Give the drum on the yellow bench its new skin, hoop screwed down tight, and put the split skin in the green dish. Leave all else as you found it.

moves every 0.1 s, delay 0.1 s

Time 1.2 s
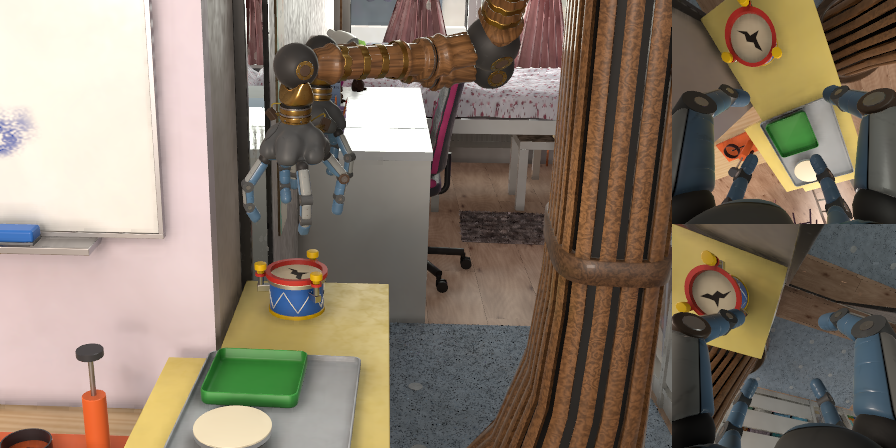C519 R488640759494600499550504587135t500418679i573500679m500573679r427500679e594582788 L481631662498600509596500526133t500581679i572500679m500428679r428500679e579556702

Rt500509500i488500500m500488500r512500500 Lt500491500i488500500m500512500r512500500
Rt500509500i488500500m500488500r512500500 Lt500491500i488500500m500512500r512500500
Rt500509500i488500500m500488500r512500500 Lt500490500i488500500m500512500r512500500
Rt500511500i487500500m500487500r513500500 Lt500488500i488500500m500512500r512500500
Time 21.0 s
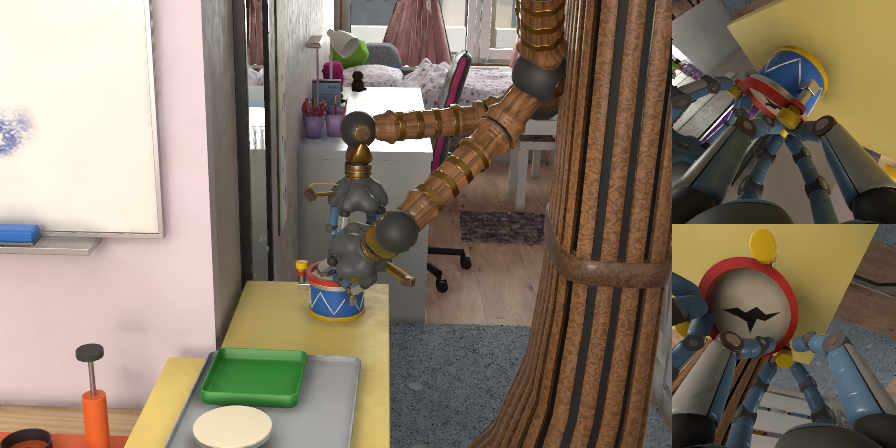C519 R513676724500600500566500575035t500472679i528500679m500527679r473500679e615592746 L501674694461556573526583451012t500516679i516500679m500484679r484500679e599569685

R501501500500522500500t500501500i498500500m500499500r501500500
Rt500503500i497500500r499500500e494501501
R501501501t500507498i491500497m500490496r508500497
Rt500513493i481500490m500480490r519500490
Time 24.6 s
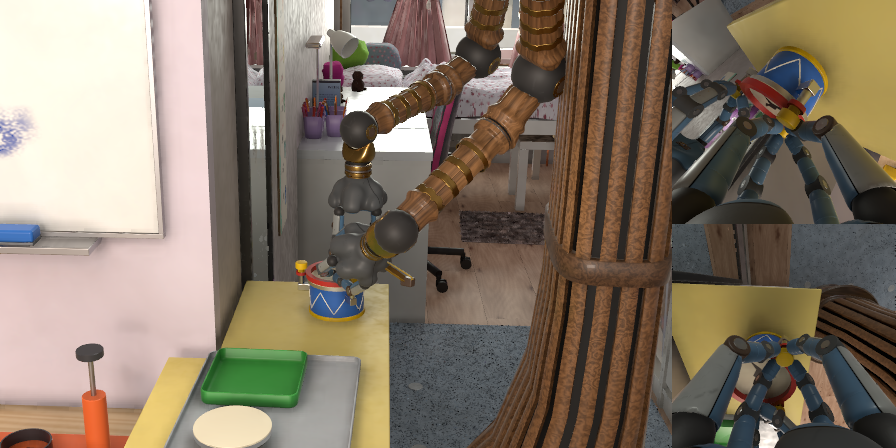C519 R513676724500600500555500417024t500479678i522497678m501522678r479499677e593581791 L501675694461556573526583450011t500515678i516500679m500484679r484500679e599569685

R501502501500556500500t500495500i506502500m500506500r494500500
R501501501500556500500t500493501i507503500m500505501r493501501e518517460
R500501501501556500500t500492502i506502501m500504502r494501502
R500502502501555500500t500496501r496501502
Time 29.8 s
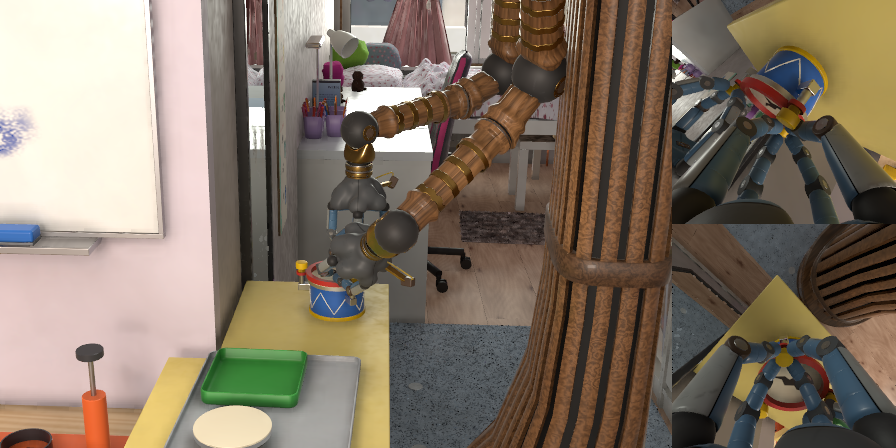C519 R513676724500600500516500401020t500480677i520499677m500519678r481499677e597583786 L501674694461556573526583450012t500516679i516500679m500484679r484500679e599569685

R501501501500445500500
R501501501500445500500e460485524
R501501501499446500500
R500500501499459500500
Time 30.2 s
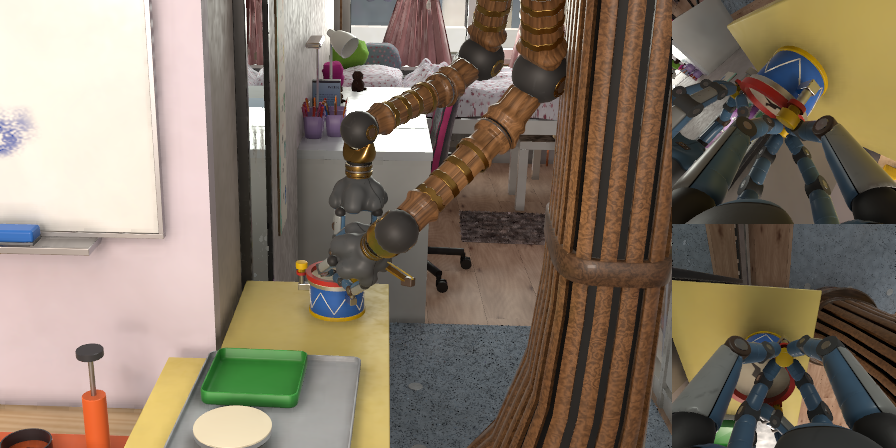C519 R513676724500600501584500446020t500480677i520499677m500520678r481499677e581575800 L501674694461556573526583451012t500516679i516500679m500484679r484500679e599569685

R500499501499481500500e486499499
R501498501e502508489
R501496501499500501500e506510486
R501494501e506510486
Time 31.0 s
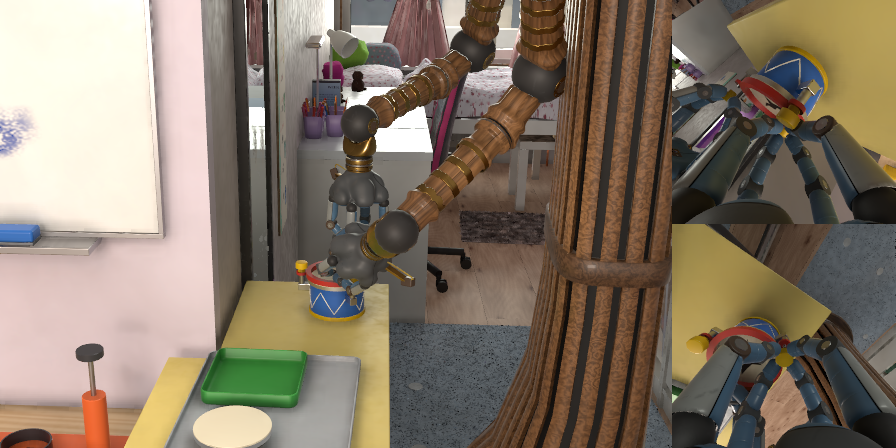C519 R513672724500600500596500471020t500480677i520499677m500520678r481499677e585576799 L501675694461556573526583451012t500515679i516500679m500484679r484500679e599569685

R501501501
hold
hold
R501499500e498508487 L503493498e493500502
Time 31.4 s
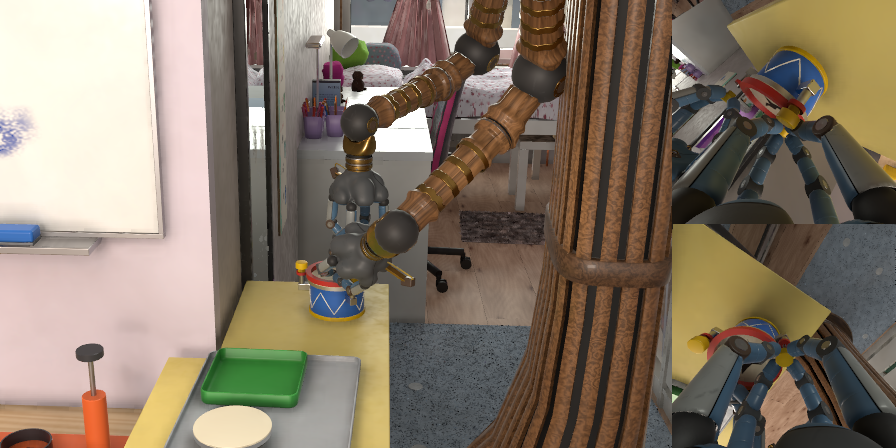C519 R513672724500600500596500471020t500480677i520499677m500520678r481499677e586576798 L501674694461556573526583451012t500516679i516500679m500484679r484500679e599569685

R500496500e502510484 L504482493t500506503e495497506
R500492499e503511483 L502473483t500501501e499499502
R501490498500501500500e503512482 L500470472500499500500t500499498i503500500m500497500r497500500e500504496
R500489492500504500500e506516473 L494476462500498500500t500503498i508500500m500492500r492500500e493511489
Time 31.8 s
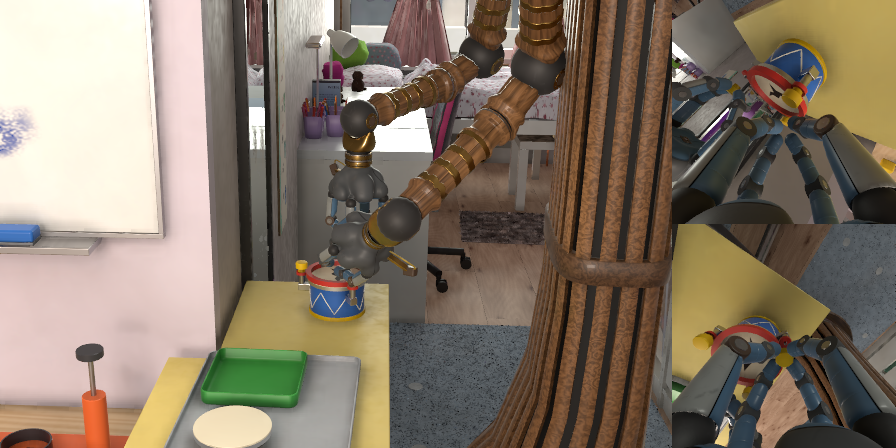C519 R513669724500600500596500471020t500480677i520499677m500520678r481499677e590578796 L501664686460556572527583450017t500520681i516500679m500484679r484500679e600566689

R499488485500508500500e507520463 L487485456500497500500t500510498i514500500m500486500r486500500e484519481
R497488478501513500500e502521458 L483492452500497499500e479525474
R495489471501518500500 L482495451500497499500e477527470
R495494464500523500500 L482496452500497500500e477526468
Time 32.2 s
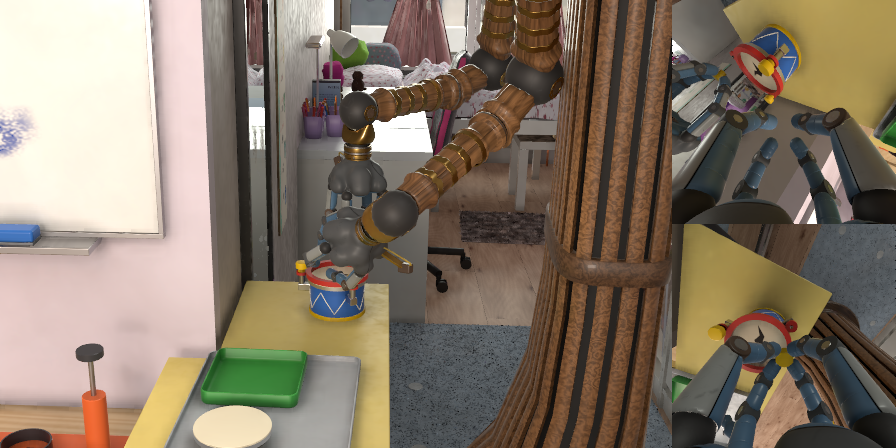C519 R511663714500600500588500453020t500480677i520499677m500520678r481499677e593585783 L494659666458557570530582451039t500530679i529500679m500471679r471500679e594572683

R495500459500527500500 L483496453500497500500e477525466
R495502454500530500500 L483496452500496500500e477525464
R494502451500532500500 L483496452499496500500e477525462
R494502449501533500500 L483496453499497500500e477524460
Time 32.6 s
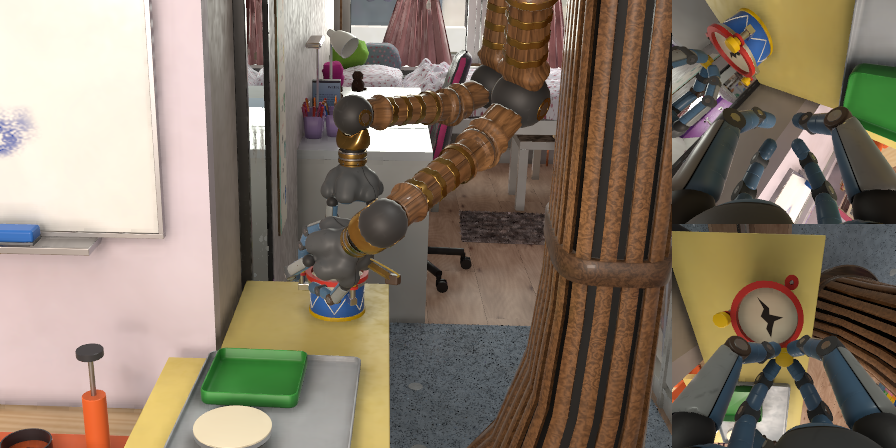C519 R508663694500600499559499419020t500480677i520499677m500520678r481499677e591592763 L486657644454558568533581453041t500530679i530500679m500470679r470500679e587580671

R493503450501533500500 L483496453500497500500e478523456
R493503450500533501500 L483497452500496500500e479521453
R494502450500533501500 L483496452499496501500e481519451
R494502450500533500500 L484496453499496501500
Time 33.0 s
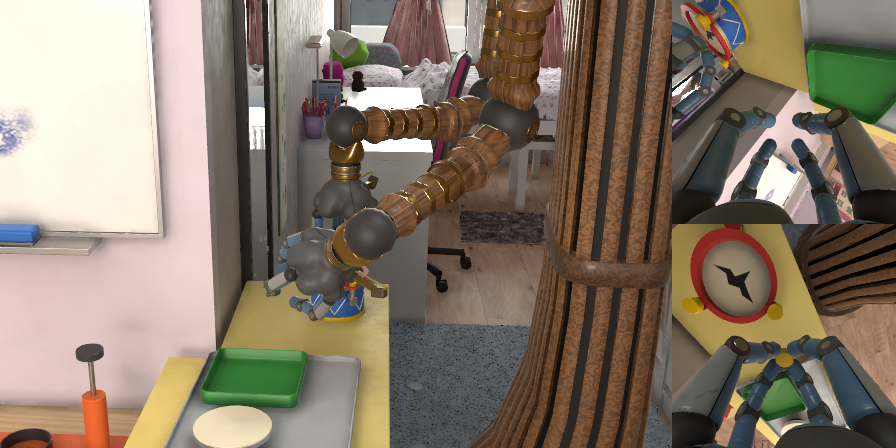C519 R505664671500600500511500401020t500480677i520499677m500520678r481499677e586595741 L478655622451558565536581454041t500530679i530500679m500470679r470500679e580587657

R494502450500533501500 L484496453500496500500e490518441
R494502450500533501500 L484496454500497500500e491516439
R494503450499533501500 L485496458499497501500
R494507452499533501500 L489497469499497501500
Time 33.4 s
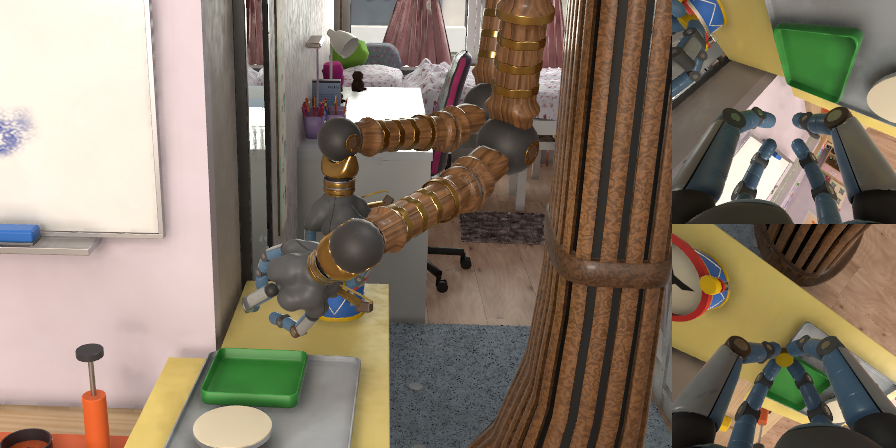C519 R501665648500600501461501408020t500480677i520499677m500520678r481499677e581593720 L470653602448559562538581455041t500530679i530500679m500470679r470500679e576593638

R495515456500532501500 L493498481
R496528467499529501500 L498499492500499500500
R498541480499524501500e489486456 L500500498
R501549493499514500500e489487464
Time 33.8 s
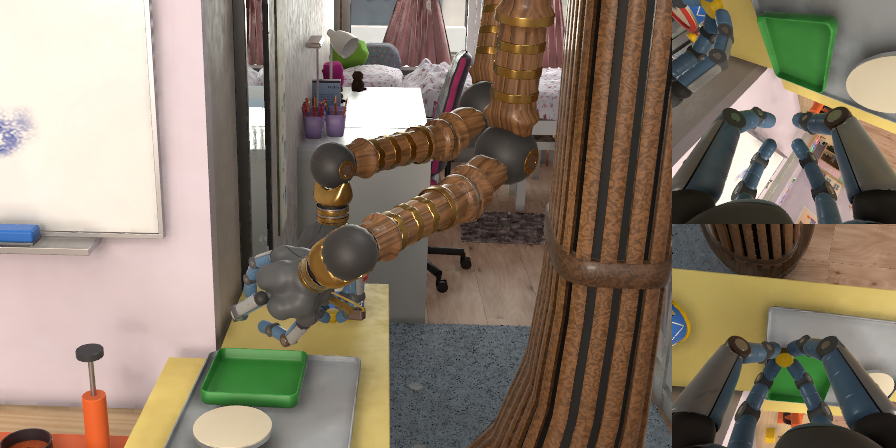C519 R499677633500600501426501433020t500480677i520499677m500520678r481499677e577589704 L468653596447559562539581456041t500530679i530500679m500470679r470500679e575594633

R503549499
R502541503
R501532504
R501522503i479500489r522500487
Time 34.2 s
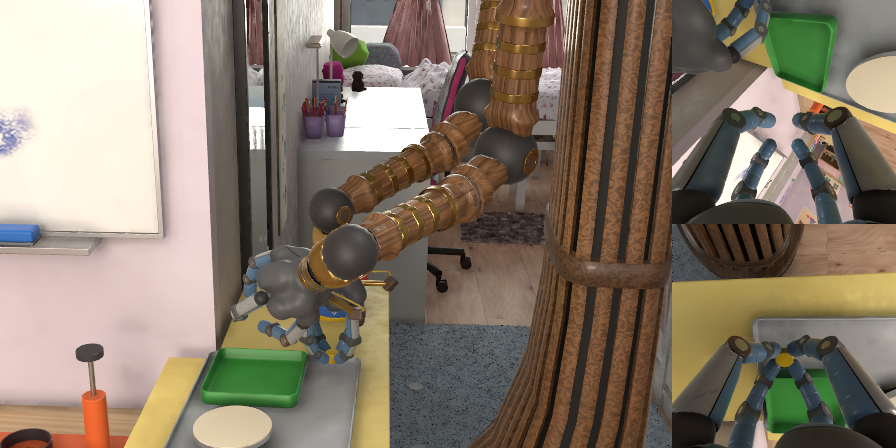C519 R499695632501600501423501436020t500480677i520499677m500520678r481499677e573587698 L468653596447559561539581456041t500530679i530500679m500470679r470500679e575594634

R503514503499500501500t500511494i484500492m500481490r517500491
R503507503t500504498i494500497m500493497r506500497
Rt500499500i500500499m500501500r499500500
Rt500499500i501500500m500501500r499500500
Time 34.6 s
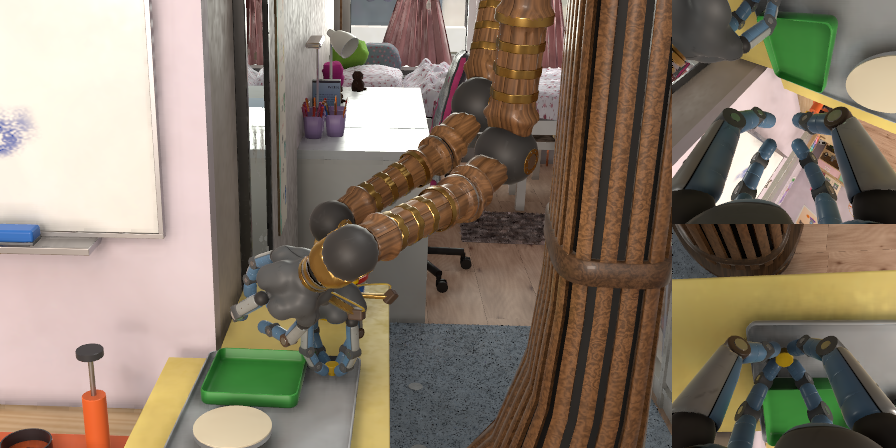C519 R499698632500600500423500436022t500479678i521499678m500520678r480499677e573586698 L468653596447559561539581456041t500530679i530500679m500470679r470500679e575594634

Rt500498500i502500500m500502500r498500500
Rt500498500i502500500m500502500r498500500
Rt500494500i506501500m500507500r494500500
Rt500493500i508501500m500509500r492501500
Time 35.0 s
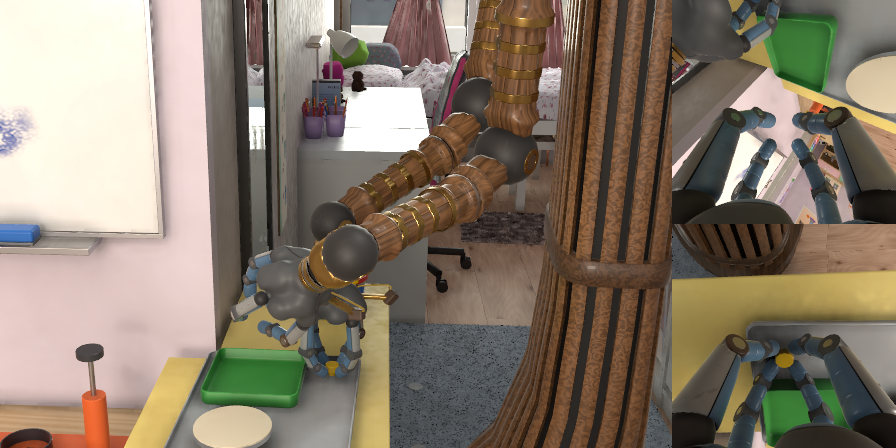C519 R499698632500600500423500436028t500476678i524499677m500523678r477499677e573586698 L468653596447559561539581456041t500530679i530500679m500470679r470500679e575594633

Ri506501501m500507500r493501501
Rt500497501m500504501
Rr497500501
Rt500499501
R501501501
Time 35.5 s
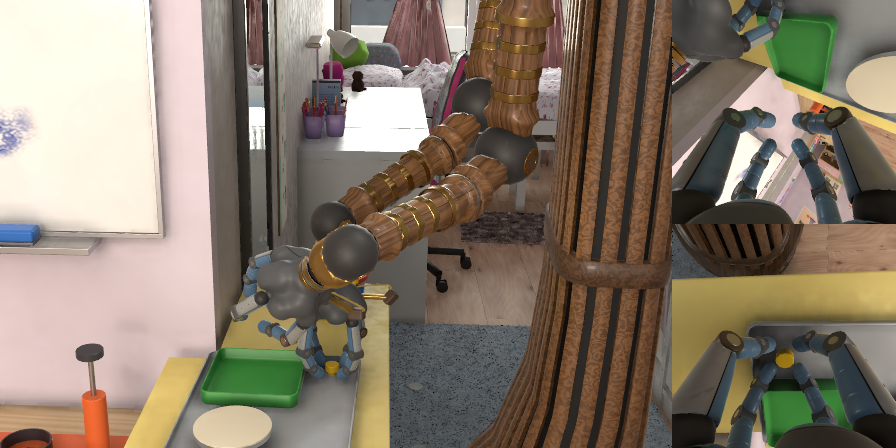C519 R499698632500600500423500436041t500470679i530500678m500531679r470500678e573586698 L468653596447559561539581456041t500530679i530500679m500470679r470500679e575594634

hold
hold
hold
R503490502 L502500504498501501500
R502477502t500503500i498500501m500497500r502500501 L502500507497502501500
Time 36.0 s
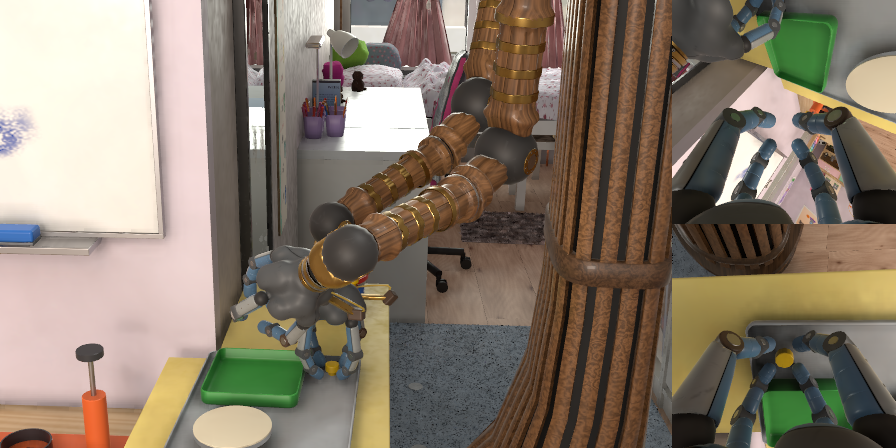C519 R499698632500600500423500436042t500470679i530500678m500531679r469500678e573587699 L468653596447559561538581456041t500530679i530500679m500470679r470500679e575594634

R502464502498500502500t500509500i493500501m500491500r508500501 L502500510496503502500
R502455502496499504500t500513500i488500500m500488500r512500500 L502501512495504502500
R502451503493498505500t500511500i487500500m500488500r513500500 L503501518492505503500
R502449504490497507500t500505497i491500496m500492496r509500496 L503501524489508505500
